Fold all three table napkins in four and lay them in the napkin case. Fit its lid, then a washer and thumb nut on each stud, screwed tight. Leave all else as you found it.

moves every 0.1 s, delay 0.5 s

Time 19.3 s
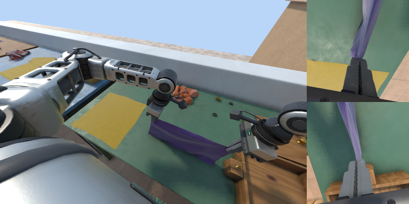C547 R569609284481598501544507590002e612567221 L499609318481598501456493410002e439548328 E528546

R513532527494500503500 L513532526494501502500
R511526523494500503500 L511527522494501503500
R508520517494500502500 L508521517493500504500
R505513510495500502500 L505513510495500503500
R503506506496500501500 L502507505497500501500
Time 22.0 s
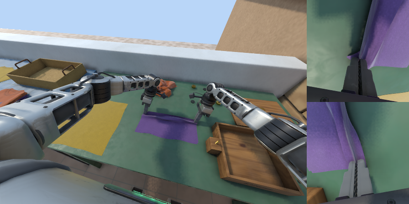C549 R560639328476593471520534592002e581570274 L484639345476593471480466408002e450562313 E514548

R501486507 L502486507
R501493503 L501493504
hold
L500500500
hold
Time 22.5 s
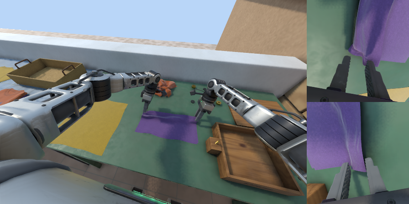C549 R561633331476593471520534592026e581567276 L485633348476593471480466408026e450559314 E514548

hold
R496497497500501500524 L504498498500502500524
R490495493501504500500 L510495497500504499500
R481495487502511498500 L517493495500510497500
R472495483503519497500e525513477 L522494494500518495500
R467496480505526496500e524515474 L525496494500526493500
